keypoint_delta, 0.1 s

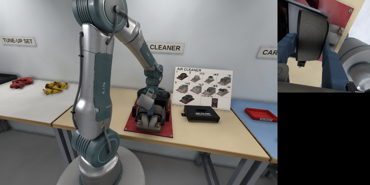R 77 439 618, -1 100 -4, -18 -4 -98, 72. Base. Camera 536, 1 45 89, 100 -2 0

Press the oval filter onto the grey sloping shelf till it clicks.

R498503491499501490502501509 B500500500
